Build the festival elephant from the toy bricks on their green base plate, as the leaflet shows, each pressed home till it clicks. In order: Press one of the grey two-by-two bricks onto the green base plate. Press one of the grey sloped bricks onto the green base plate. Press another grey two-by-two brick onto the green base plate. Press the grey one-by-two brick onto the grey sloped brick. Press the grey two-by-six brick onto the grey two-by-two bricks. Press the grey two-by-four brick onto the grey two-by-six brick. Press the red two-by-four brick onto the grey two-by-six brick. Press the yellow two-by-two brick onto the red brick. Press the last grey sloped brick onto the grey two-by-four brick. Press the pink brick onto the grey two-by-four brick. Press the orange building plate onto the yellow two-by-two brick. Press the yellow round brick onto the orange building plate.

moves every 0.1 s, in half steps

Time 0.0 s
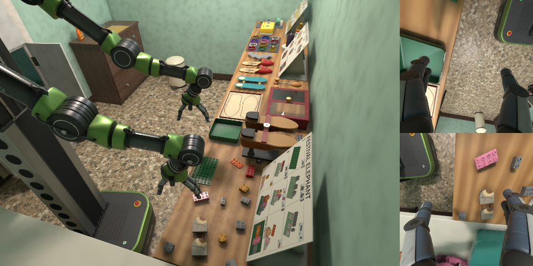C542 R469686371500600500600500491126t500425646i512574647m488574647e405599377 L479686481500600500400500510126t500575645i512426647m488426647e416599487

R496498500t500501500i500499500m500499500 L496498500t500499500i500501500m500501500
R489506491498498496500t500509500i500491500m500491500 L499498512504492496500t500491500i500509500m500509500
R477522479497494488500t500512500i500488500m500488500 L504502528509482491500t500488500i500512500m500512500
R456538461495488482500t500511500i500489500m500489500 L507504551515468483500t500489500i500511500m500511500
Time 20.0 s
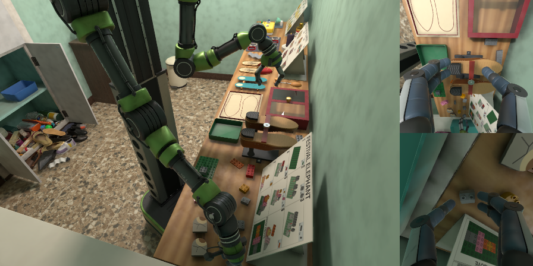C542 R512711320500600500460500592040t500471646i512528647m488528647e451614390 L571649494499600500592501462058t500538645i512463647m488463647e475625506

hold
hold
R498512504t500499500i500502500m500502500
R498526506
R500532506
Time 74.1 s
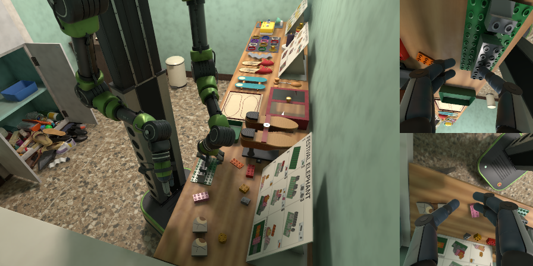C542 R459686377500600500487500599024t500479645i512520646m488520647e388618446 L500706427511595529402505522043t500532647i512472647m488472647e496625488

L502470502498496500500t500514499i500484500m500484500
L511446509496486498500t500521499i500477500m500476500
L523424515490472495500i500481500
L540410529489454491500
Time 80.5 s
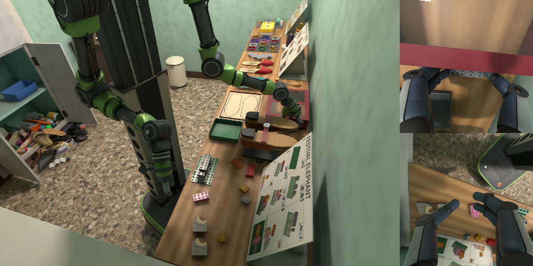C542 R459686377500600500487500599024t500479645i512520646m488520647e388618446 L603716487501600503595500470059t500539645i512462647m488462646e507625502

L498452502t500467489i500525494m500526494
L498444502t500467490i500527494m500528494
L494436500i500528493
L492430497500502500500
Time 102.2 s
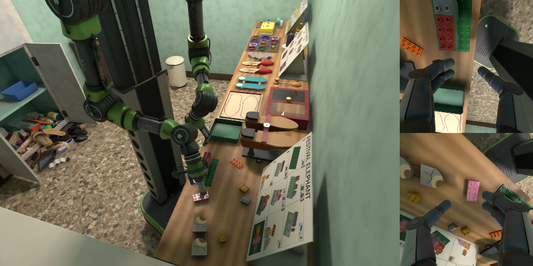C542 R488695383500600499459500591057t500463645i512536646m488537647e400624431 L485695451508600496406509534043t500530646i512470647m488470647e491623530

R624528542502470500500 L444508621503502508500
R624530538502470498500 L446510619503502508500
R626532536502468498500 L448512617504504506500
R624532534500466498500 L455512613504506506500
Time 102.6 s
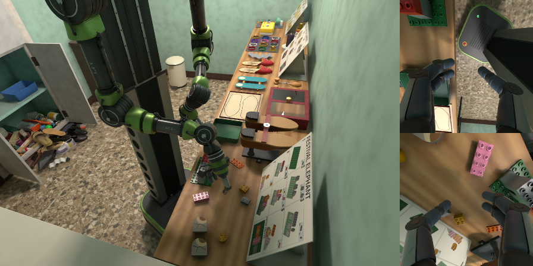C542 R509701389499600500444500583057t500463645i512536646m488537647e415626424 L476697471504600498407504535043t500530646i512470647m488470647e495617546

R622530534500466498500 L463510604504506506500
R612528531500468498500 L472508590504504506500
R598526530502472498500 L479506573504502506500
R579526525502478498500 L487504547
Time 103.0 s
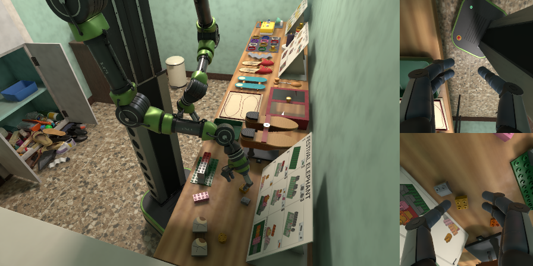C542 R527706394499600500430500571057t500463645i512536646m488537647e432626421 L472699485501600500407501537043t500530646i512470647m488470647e504611556

R557524520500486498500 L492502526
R533522512500492500500
R514518505
R504512502 L496500500
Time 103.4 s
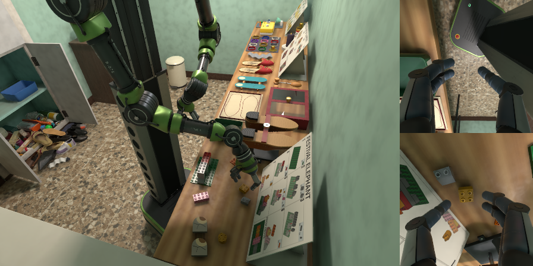C542 R533709396499600500427499568057t500463645i512536646m488537647e440624420 L471699487500600500407500537043t500530646i512470647m488470647e506609558

R498508500
R498504500500500498500
hold
R498500500
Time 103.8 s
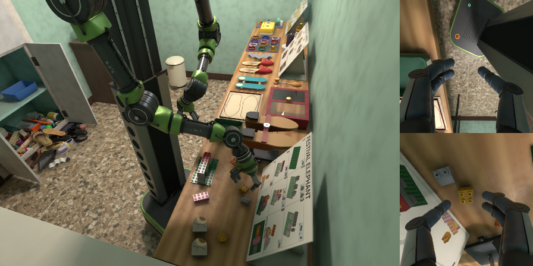C542 R533710396500600500426500568057t500463645i512536646m488537647e440624420 L471699487500600500407500537043t500530646i512470647m488470647e506609558

hold
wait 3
R496498498 L494500500
hold
hold
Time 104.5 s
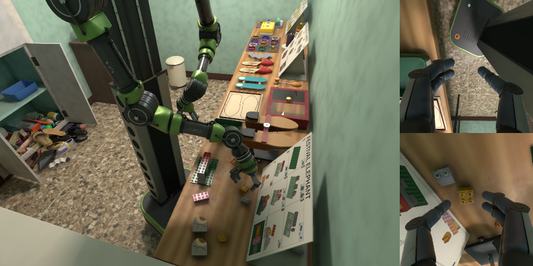C542 R533710396500600500426500568057t500463645i512536646m488537647e440624420 L471699487500600500407500538043t500530646i512470647m488470647e506609557

hold
L498498500
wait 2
R498514500t500505500i500495500m500495500
R498528502 L498500500
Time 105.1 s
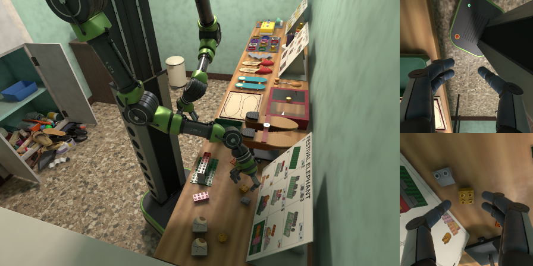C542 R533711396500600500426500568053t500464645i512535646m488535647e440624420 L471699487500600500407500538043t500530646i512470647m488470647e506609557

R496534502500502500500t500505500m500495500
R498530502t500505500i500495500m500495500
R498520500t500505500i500495500m500495500
Rt500505500m500495500
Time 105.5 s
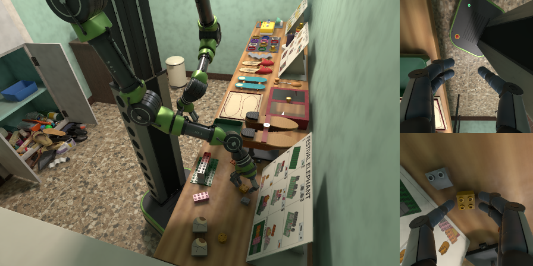C542 R533716396500600500427500568042t500470645i512529646m488529647e443623419 L471699487500600500407500538043t500530646i512470647m488470647e506609557

Rt500505500i500495500m500495500
Rt500505500i500495500m500495500
Rt500505500m500495500
Rt500505500i500496500m500495500
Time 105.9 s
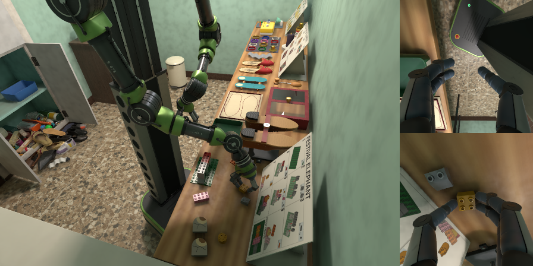C542 R533716396500600500427500568031t500476645i512524646m488524647e443623419 L471699487500600500407500537043t500530646i512470647m488470647e506609557

Rt500505500i500496500m500495500
R496496502t500499500i500496500m500499500
R494486506t500506498i500496499m500495498
R485472511t500518493i500487496m500486495
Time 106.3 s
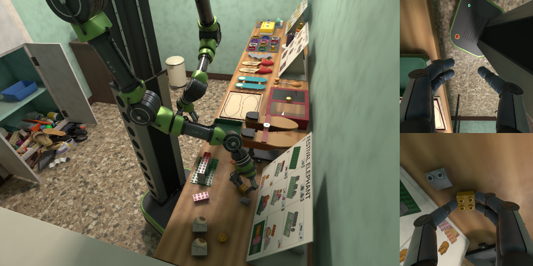C542 R533715396500600500427500568028t500477645i512522647m488522647e442623420 L471699487500600500407500537043t500530646i512470647m488470647e506609557

R466462526t500529486i500480492m500478491
R445456541500496500500t500530485i500477491m500476491
R426454555500484500500m500475490
R414450563500470500500i500476491
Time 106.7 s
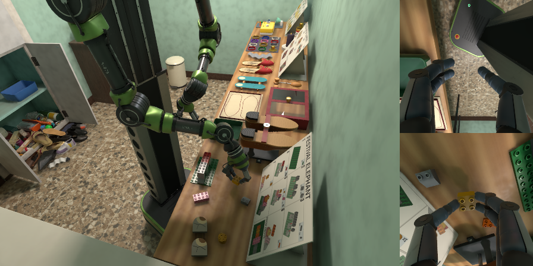C542 R524708403500600500424500565025t500480644i512522646m488522646e431626422 L471699487500600500407500537043t500530646i512470647m488470647e506609557

R409446570502460500500t500528487i500476490
R407444574502454502500
R407444580504454504500
R408448586504458506500
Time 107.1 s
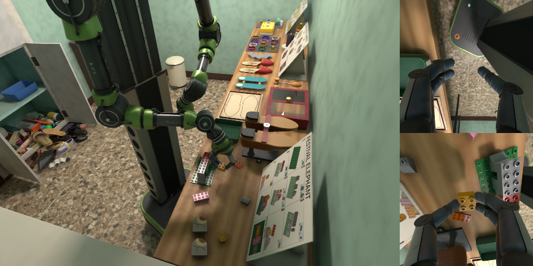C542 R509699415499600500410499545025t500480644i512522646m488522646e412626423 L471699487500600500407500537043t500530646i512470647m488470647e506609557

R412458589504464506500
R418472585504472506500
R433492572504480504500
R448508557502486504500
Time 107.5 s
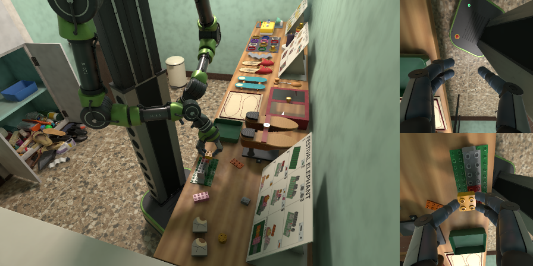C542 R498695427496600501405496531025t500480644i512522646m488522646e399624420 L470699487500600500407500537043t500530646i512470647m488470647e506609557

R468514534
R483516517
R494512506
R498510502502500500500
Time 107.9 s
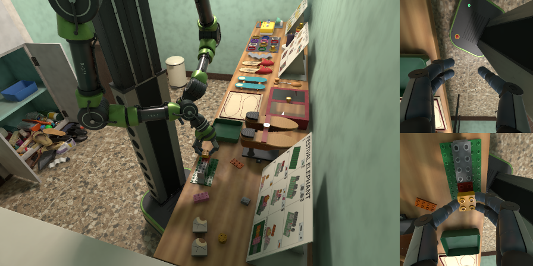C542 R494697432495600501404495528025t500480644i512522646m488522646e397624418 L471699487500600500407500537043t500530646i512470647m488470647e506609557

hold
hold
hold
R500500500
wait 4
R500500500
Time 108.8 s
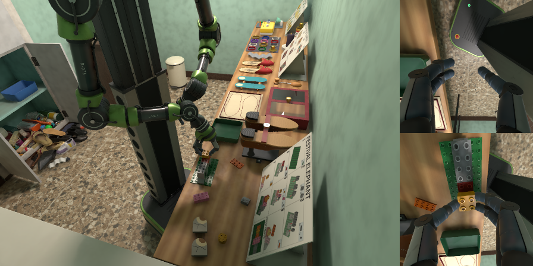C542 R494698432495600501404495528025t500480644i512522646m488522646e397624419 L471699487500600500407500537043t500530646i512470647m488470647e506609557

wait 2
R498502500498500500500
R498504500496498500500
R498508500
R498508500t500527488i500475490
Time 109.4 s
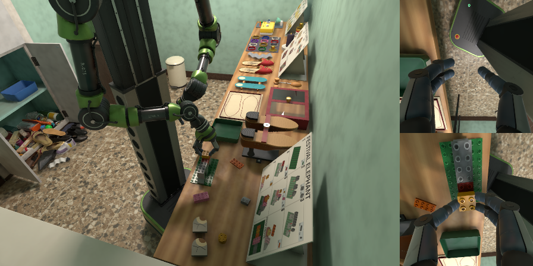C542 R494699432495600500404495527025t500480644i512522646m488522646e397624418 L471699487500600500407500537043t500530646i512470647m488470647e506609557

R498508500
R498508500
R500514500
R500520500
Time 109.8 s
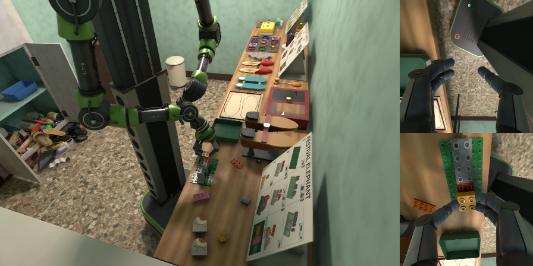C542 R494700432495600500404496527025t500480644i512522646m488522646e397624418 L470699487500600500407500537043t500530646i512470647m488470647e506609557

R498524498
R498528498
Rt500528486i500477491
hold
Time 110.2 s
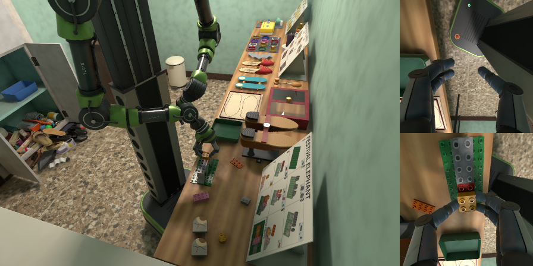C542 R494701432496600500404496527025t500480644i512522646m488522646e398624419 L470699487500600500407500538043t500530646i512470647m488470647e506609557

R498514498
R496502500
R496500500
R496500500
